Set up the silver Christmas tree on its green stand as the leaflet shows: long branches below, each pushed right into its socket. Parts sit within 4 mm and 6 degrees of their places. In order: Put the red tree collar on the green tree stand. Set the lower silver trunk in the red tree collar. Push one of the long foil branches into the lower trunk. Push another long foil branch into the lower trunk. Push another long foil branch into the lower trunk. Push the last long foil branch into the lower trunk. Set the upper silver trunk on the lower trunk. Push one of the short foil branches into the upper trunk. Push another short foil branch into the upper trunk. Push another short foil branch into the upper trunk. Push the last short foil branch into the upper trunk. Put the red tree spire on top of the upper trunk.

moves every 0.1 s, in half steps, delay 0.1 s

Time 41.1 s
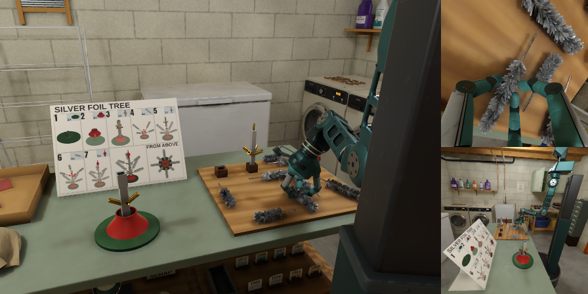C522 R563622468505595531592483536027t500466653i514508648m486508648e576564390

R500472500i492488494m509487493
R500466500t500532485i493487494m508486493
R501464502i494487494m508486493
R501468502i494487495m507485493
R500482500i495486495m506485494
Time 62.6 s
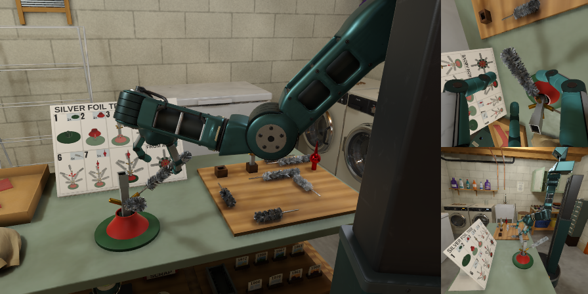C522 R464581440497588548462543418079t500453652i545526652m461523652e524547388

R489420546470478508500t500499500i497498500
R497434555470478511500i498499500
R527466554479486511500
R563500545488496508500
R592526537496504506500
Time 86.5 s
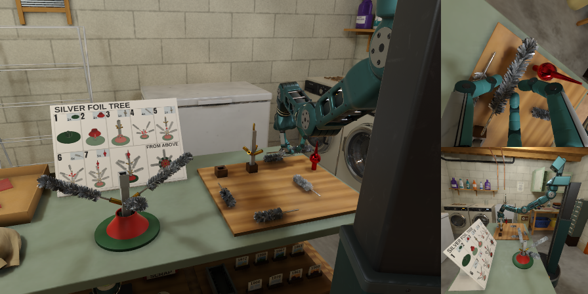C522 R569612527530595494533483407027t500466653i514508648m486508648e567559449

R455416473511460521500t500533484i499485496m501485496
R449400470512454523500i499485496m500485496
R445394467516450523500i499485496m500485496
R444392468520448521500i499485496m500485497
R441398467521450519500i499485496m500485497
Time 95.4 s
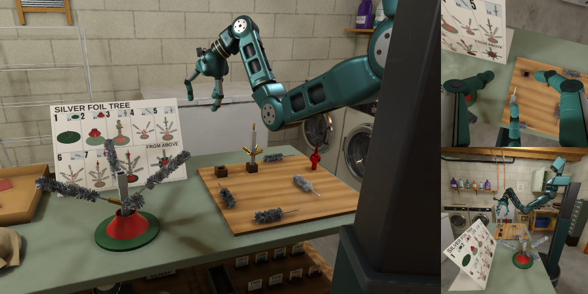C522 R492557499483596524599517502081t500451653i542524652m458524652e541552446

R604536542492518493500
R599556537493514495500
R594566536493512495500
R581570528496508496500
R562564520496506497500
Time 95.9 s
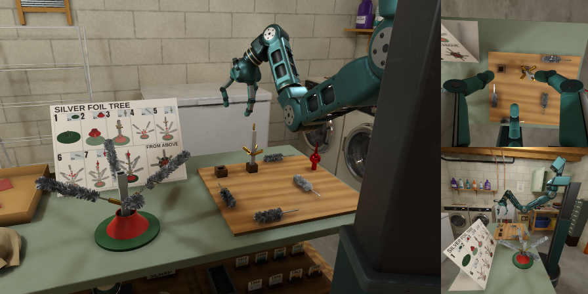C522 R520567511492598518598511485081t500451653i542524652m458524652e556556449

R538550512
R517532507499502498500
R505516502
hold
hold
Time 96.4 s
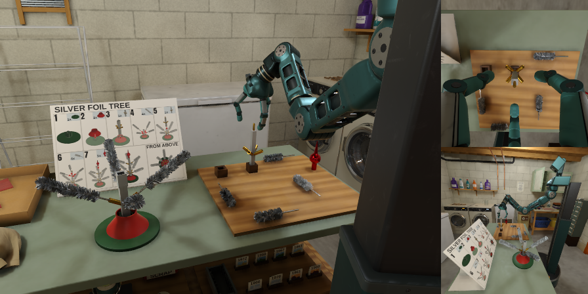C522 R529579514494598516598509481081t500451653i542524652m458524652e562561448

hold
R499522498t500506500i495497500m505497500
R499542498501502497500t500511500i490494500m510494500
R499550498t500512500i490494500m510494500
R500544500500500500500t500512500i490494500m510494500
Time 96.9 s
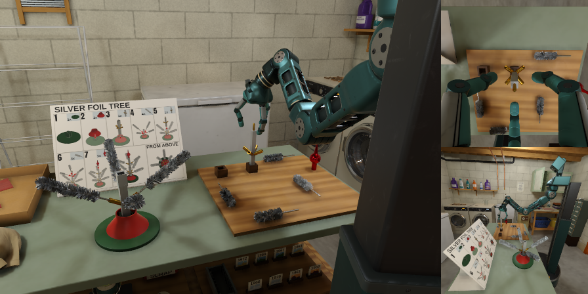C522 R529585514495598517598508481066t500459653i536521652m464521652e562563446

R500534500t500513500i490494500m510494500
R500522500t500511500i490494500m510494500
Rt500506500i496498500m504498500
R500502500t500503500i496497500m504498500
Rt500503499i496498499m503498499
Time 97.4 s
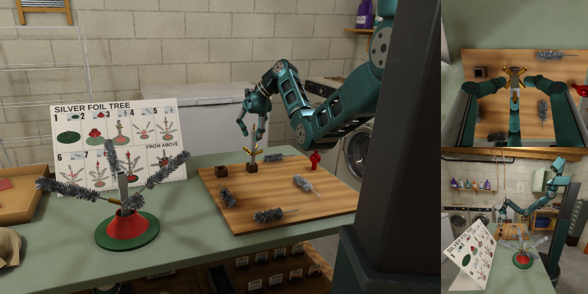C522 R529592514495598517598508481037t500475653i524514652m476514652e562566443

Rt500509497i490494496m510494496
Rt500503500i497498500m503498500
Rt500503501i498499501m501499501
Rt500502501i500500502m500500502
Rt500504500i497498501m502499501
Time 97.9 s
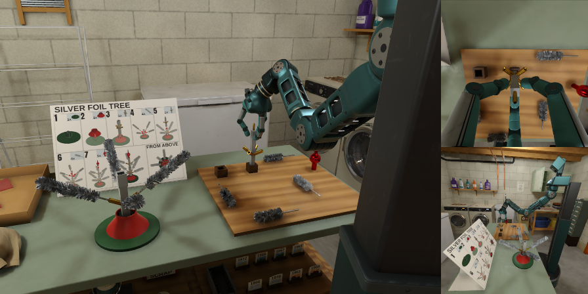C522 R529592514495598517598508481024t500481652i518510652m482511652e562566443

Rt500505500i496498500m503498500
Rt500504500i496497500m504498500
Rt500499500i499500500m504498500
Rm504498500
Ri500500499m504498500
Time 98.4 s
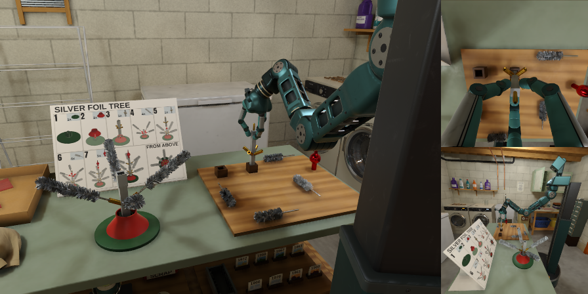C522 R529591514495598517598508481018t500483653i516509653m486508652e562566443

Rm504498500
Rt500505498i493496497m505497497
Rt500509496i488493494m509495494
hold
Rt500509496i488493494m509495495
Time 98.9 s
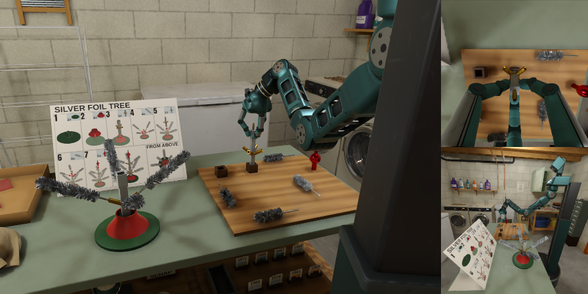C522 R529592514495598517598508481012t500484652i514508652m490505651e562566443

Rt500511495i486492493m510494494
Ri486492492
Rt500511495i485491492
R500498500t500512494m511494493
R500486500i484491491
R500470500
R500456500m512493493
R500448500t500513493i483490490
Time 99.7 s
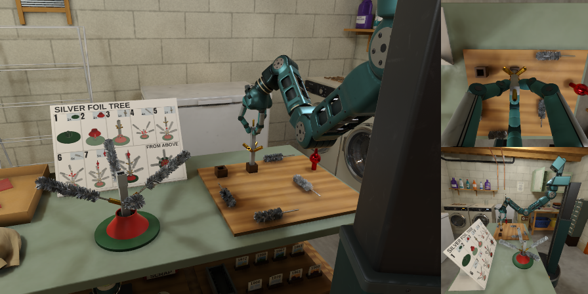C522 R529587514495598517598508481011t500485652i514508652m491505651e562565444

R500446500
R502454499t500514493i482489489m513492492
R500472500t500515493i480488488m514491491
R500490500
Rt500515492
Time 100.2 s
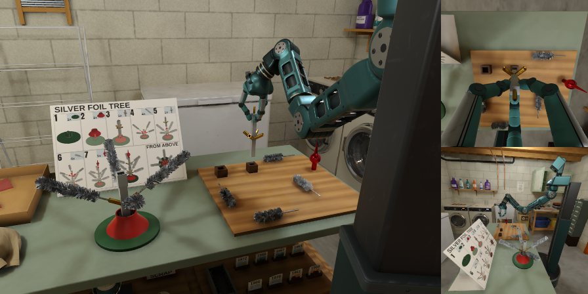C522 R529577514495598517598508481011t500485652i514508652m491505651e561560448

hold
R498500496
R487498488
R471494474
R445490454498496501500
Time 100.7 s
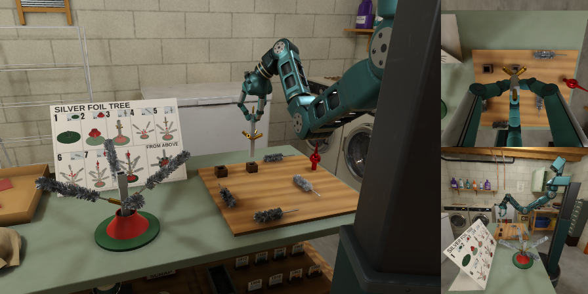C522 R528576512495598517598509481011t500485652i514508652m491505651e561560448

R426486437498494501500
R413484425498494501500
R408482419498496501500
R407482417498494501500
R407478417499494503500i480488487m513492491
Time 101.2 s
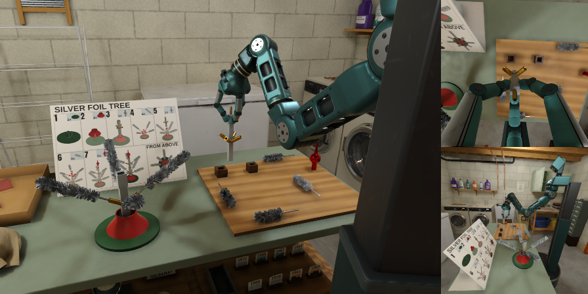C522 R506572493493599515598509485011t500485652i514508652m491505651e549564441

R408472419499492503500
R409466421499490503500
R411460421502490504500
R413460421503490505500
R412458419503490505500m512492492
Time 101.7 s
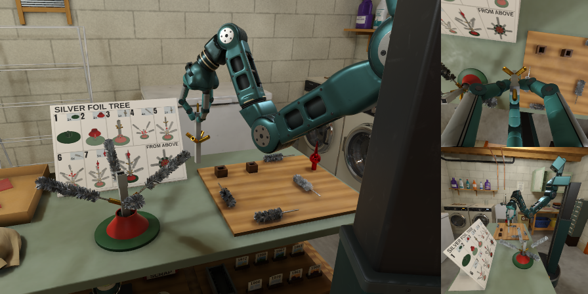C522 R481564471490598515599512493011t500485652i514508652m491505650e533562432

R414458418502492504500
R416458417503494501500
R418458416502496499500
R418458413
R418458413501502497500
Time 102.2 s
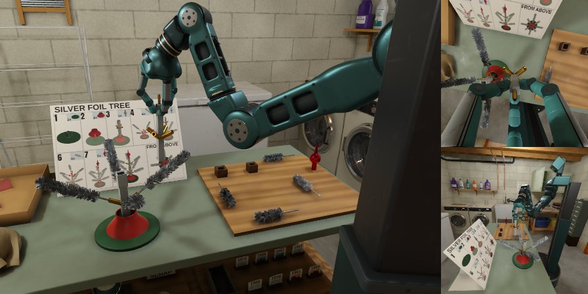C522 R458552448487598517599513499011t500485652i514508652m491505651e516555421

R422462416503502496500
R429468421
R447488439502502499500
R464506460
R481514480500500500500t500516492i480488487m512492493
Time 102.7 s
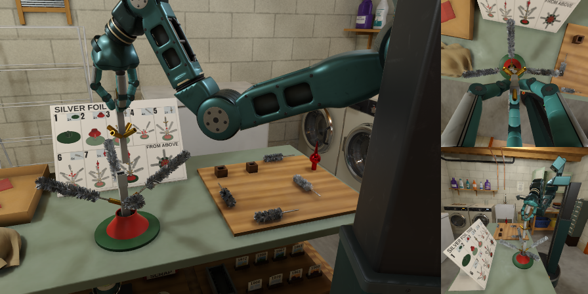C522 R440546428491598518599510498011t500485652i514508652m491505651e502544406

R495514494
R500510500
R500504500i480488486m512492492
hold
Rm512492492
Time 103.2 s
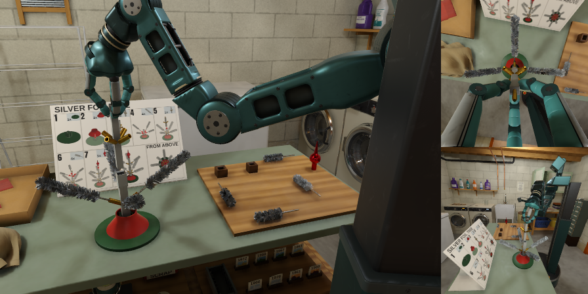C522 R439548426490598518599510498011t500485652i514508652m491505651e502545403

Ri480488487m511492493
R503506501497500499500i480488487m511492493
R502512499i480488487m511492493
R502514499497498499500i480488487m511492493
R502512499i480488487m511492493
R500512500500500500500i480488487m511492493
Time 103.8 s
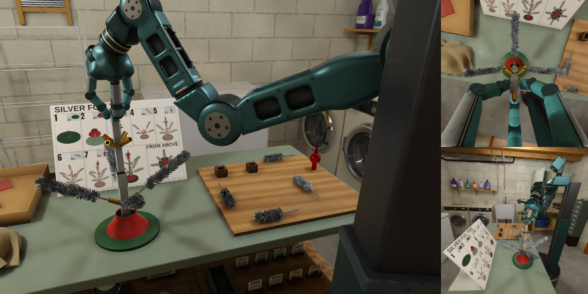C522 R439550426491598516600509498011t500485652i514508652m491505651e502546404

R500514500i480488487m511492493
R500518500i480488487m511492493
R500520500t500516491i480488487m511492493
R500520500i480488487m511492493
R502520499i480488487m511492493
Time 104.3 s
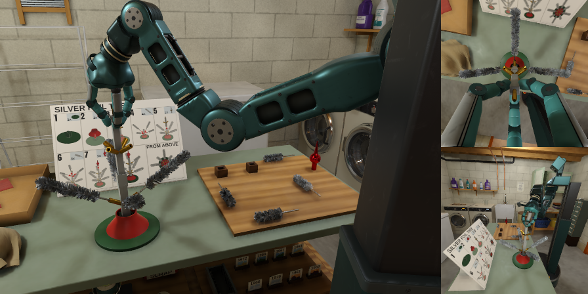C522 R439555426491598516600509498011t500485652i514508652m491505651e504549403

R502520499i480488487m511492493
R500516500i480487487m511492493
R500508500m511492493
Rm511492493
Rm511492493
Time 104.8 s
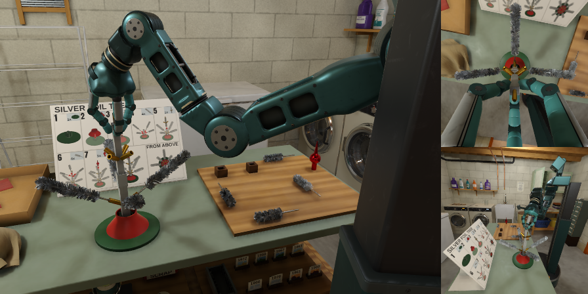C522 R439559426491598517600510498011t500485652i514508652m491505651e505552403

Rm510492493
Rt500512494i484490491m508494495
R500502500t500504498i494497497m503498498
R502500499t500499500i501500500m499500500
R502500499500500500500t500499500m499501500
Rt500499500i501501500m498501500
R500492500t500498500i501501500m498501500
R500480500t500495500i505503500m493504501
R501462502t500488500i510506500m487507501
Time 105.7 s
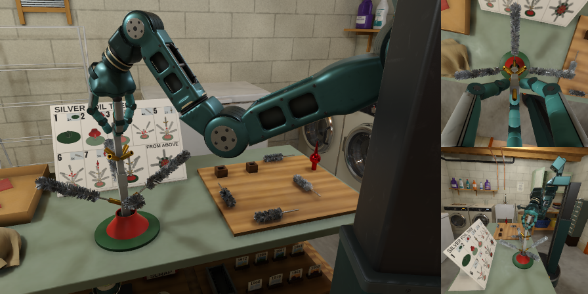C522 R439558426491598517600510498016t500482652i516509652m489506651e505552403

R504452503t500484500i514508500m483510501
R513454509501502506500t500483500i515509500m482510501
R525462519500504513500t500483500i516509500m482510500
R547488535499506521500t500486500i513508500m486508500
R570512550500506527500m491505500
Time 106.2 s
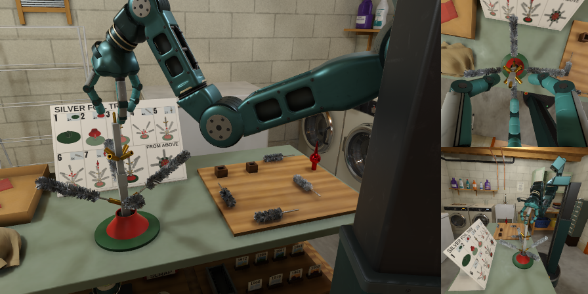C522 R442548428486598517599515497062t500460652i534520652m467519653e504548405

R586532555500508522500i504502500
R594544553503508514500
R597552550502506504500
R597554545503504496500
R598554543504506494500
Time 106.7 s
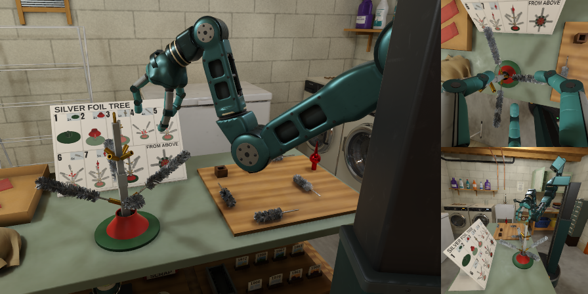C522 R464556442471594520595531491080t500451652i542524652m458524652e522567414

R598554543504506494500
R598554545503504492500
R598554545503504492500
R598554545502506495500
R598554543504506494500
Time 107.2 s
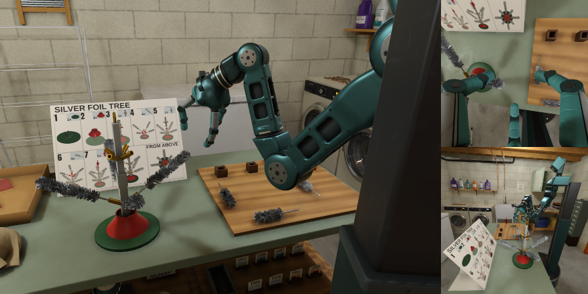C522 R491571454477594524596526488080t500451652i542524652m458524652e542579416

R596552544504506494500
R596552544504506494500
R598554545504506494500
R598554545504506494500
R598552545499508494500
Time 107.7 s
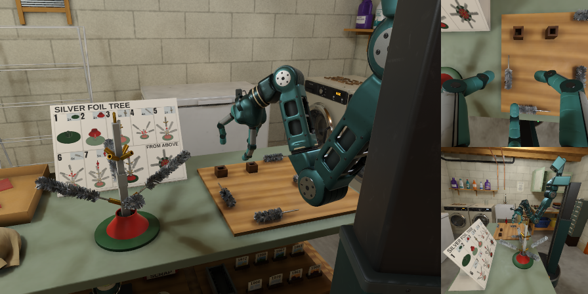C522 R517585467483595528596522483080t500451652i542524652m458524652e561587412

R600550544493514495500
R600546544479524493500
R602544543467534492500
R602540543461542488500
R598540538460544487500
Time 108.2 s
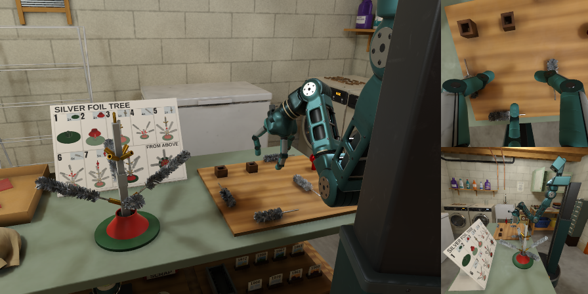C522 R545599478492598516592513464080t500451652i542524652m458524652e572588414

R583540532466538486500
R566540525473530487500
R538534514484518490500
R517524507495508494500
R504512503
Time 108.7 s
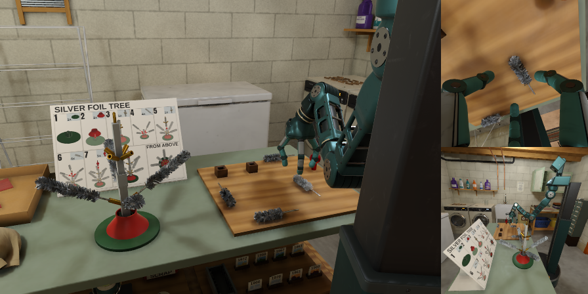C522 R565610486504599487577489437080t500451652i542524652m458524652e576583424

R500504500500502500500
hold
hold
R501520497502494499500t500503500i498499500m502499500
R503540492502488499500t500508500i493496500m507496500
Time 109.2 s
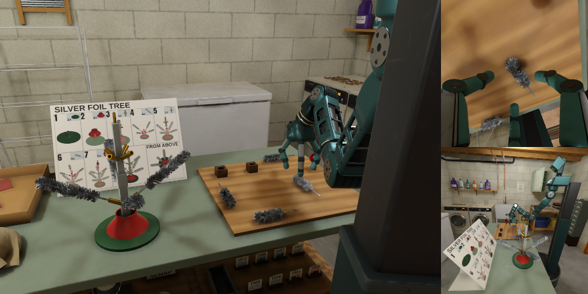C522 R566611486504599487575488435080t500451652i542524652m458524652e577583424

R504546491t500512500i490494500m510494500
R503544492t500508500i493496500m506496500
R500534496t500504499i494497499m506496499
R501522497t500501500i499499500m502499500
Rt500502500i498499500m503498500
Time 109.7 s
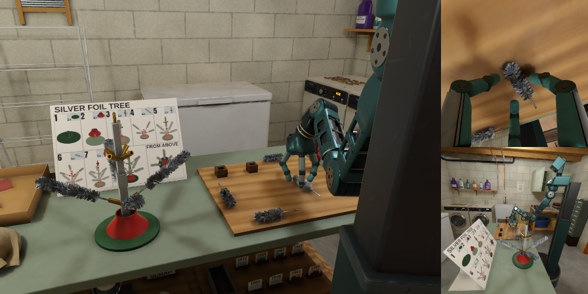C522 R567622484505599487579488439059t500462652i533519652m467519652e577586419

R500502500t500508499i491495498m509495498
Rt500499500i499500500m501500500
Rt500505499i493496498m507496498
Rt500498501i502501501m497502501
Rt500501501i499500501m501500501
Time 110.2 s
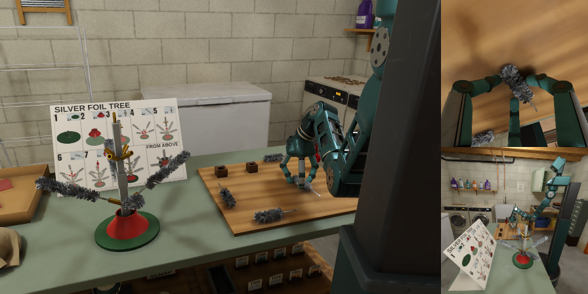C522 R567623484505599488579488439046t500467651i527516651m474515651e577586418

Rt500503501i502501501m498501501
hold
Rt500505500
Rt500505500
Rt500505500
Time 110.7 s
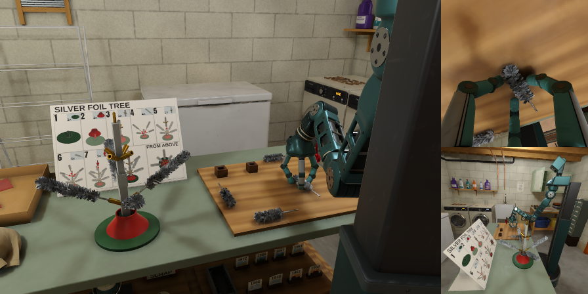C522 R567623484505599488579488439046t500471653i529517652m472516652e577586418

Rt500505500
Rt500505500
Rt500505500
Rt500503499i495497499m505497499
Rt500508496i486492496m512493496
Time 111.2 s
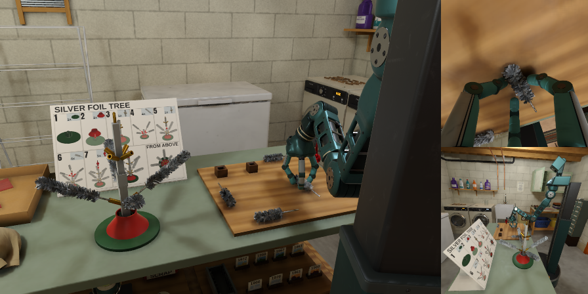C522 R567623484505599488579488439042t500478653i530517652m472516652e577586418

Rt500513493i480488492m518489492
Ri480489491
Rt500513494i478487490m511494495
Ri479488491m508496497
Rt500512495
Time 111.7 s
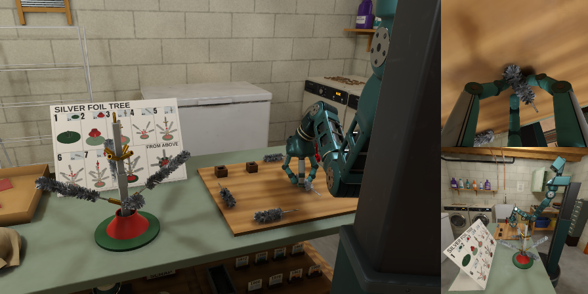C522 R567623484505599488579488439031t500482651i528516652m483510649e577586418

Ri479487491m508497497
R500498500i479487491m508497497
R500490500i479487491m508497497
R500480500t501511495i479486491m508498497
R500470500t501511495i479486491m508498497
R500464500t501511495i479486490m508498497
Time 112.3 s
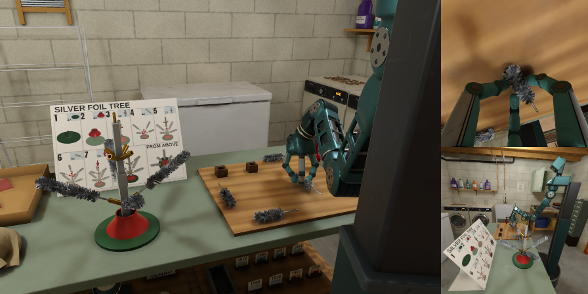C522 R567621484505599488579488439031t500482651i529516652m483510649e577586419

R500464500t501511495i479485490m508499497
R500470500t501511495i479485490m508499497
R500484500t501511495i479485490m508499497
Rt501511495i479485490m508500498
R500500500t501511495i479485490m508500498
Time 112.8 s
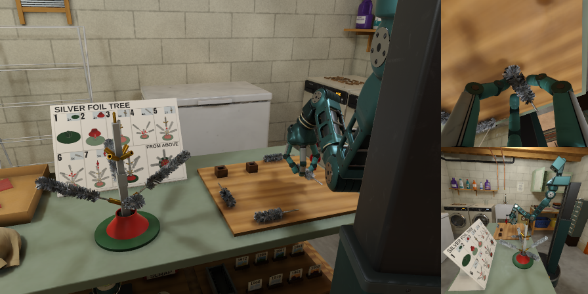C522 R567613484505599488579488439031t500482651i529516652m483510649e577584422

Rt501511495i479484490m508500498
R497498499502498499500t501511495i479484490m508501498
R484492495506490504500t501511495i479484490m508501498
R464482487513480509500t501511495i479484490m507501498
R436468480527468513500t501511495i479484490m507501498
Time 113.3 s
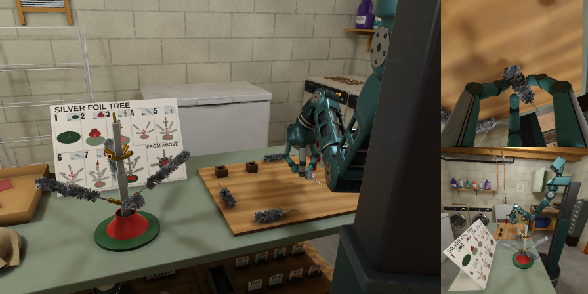C522 R565613484505599490581490442031t500482651i529516652m482510650e576585421

R412460472538456517500t502511495i480484490m507502498
R399454468545448518500t501511495i480483489m507502498
R394450468546448515500t501511495i480483489m507502498
R391450470540454509500t501511495i480483489m507503498
R388452473532462506500t501511495i480483489m507503498
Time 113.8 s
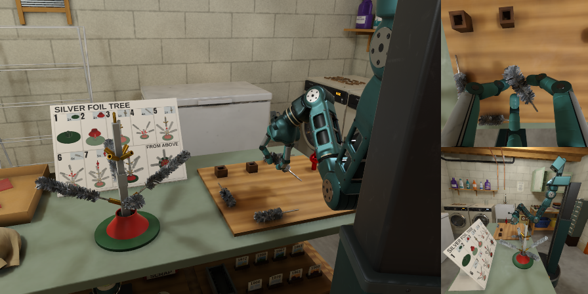C522 R542601477488597523597517480031t500482651i528516652m482510650e572590409

R386454479518474504500t501511495i480483489m507503498
R384454482504486503500t501511495i480483489m507503498
R385454484496492502500t501511496i480482490m507504499
R385454484494492501500t501511496i480482490m507504499
R385454484494492501500t501511495i480482490m507504499
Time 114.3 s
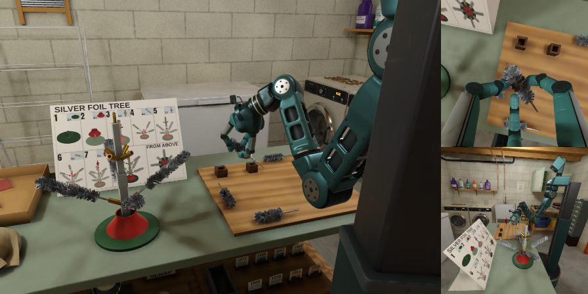C522 R510588471479592533598521504031t500482651i528516652m482510650e560587413

R385454484494494501500t501511494i480482489m508504498
R384454482495494503500t501511494i480482489m508505498
R384454482495494503500t501511495i480482490m508505499
R385454484495492503500t501511495i480482489m507505499
R387454485495492503500t501511495i480482489m507505498
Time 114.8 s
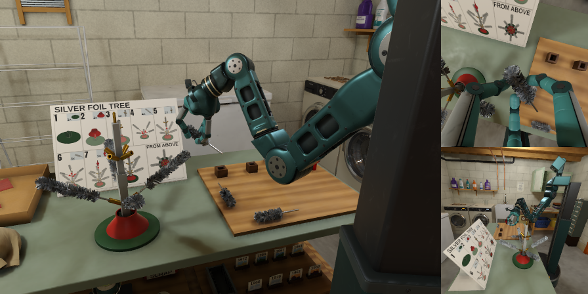C522 R478576466477594526597521509031t500482651i528516652m482510650e539575421

R386454483495494503500t501511495i480482489m508505498
R385454484495494503500t501511495i480482489m508505498
R385454481495492503500t501511495i480482489m507505499
R388456478496492504500t501511495i481481489m507505499
R391464465496492506500t501511495i481481489m507505499
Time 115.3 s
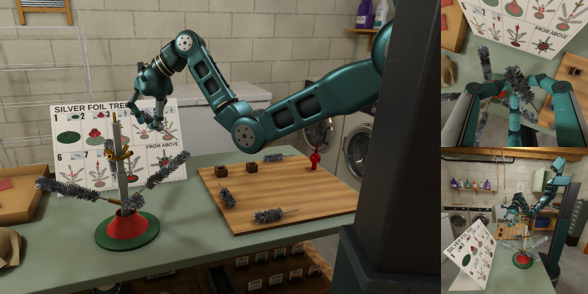C522 R447564461475595519596523514031t500482651i528516652m482510650e519556423

R393472453498490510500t501511495i481481490m508505499
R399478441499490512500t501511495i481481490m508505499
R403484432500490513500t501511495i481481489m508505498
R410488429500488513500t501511495i481481489m508505498
R424494433502488513500t501511495i481481489m508505498
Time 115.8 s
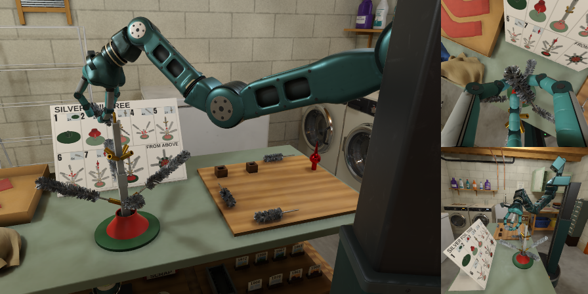C522 R418556446467593514593530522031t500482651i528516652m482510650e505541416

R451502446501492511500t501511495i481481490m507506499
R478508462502496508500t501511495i481481490m507506499
R499510480t501511495i481481490m508505499
R510510493499498503500t501511495i481481490m508505499
R508506498t501511495i481481489m508505498
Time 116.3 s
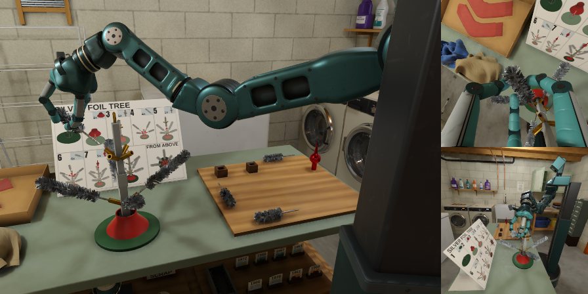C522 R406557433459590513589536528031t500482651i528516652m482510650e501540409

Rt501511495i481481489m508505498
Rt501511495i481481489m508505498
Rt501511495i481481490m508506499
R502500499t501511495i481481490m508506499
R507504496501500497500t501511495i481481490m508506499
R511508495500500496500t501511495i481481489m508505498
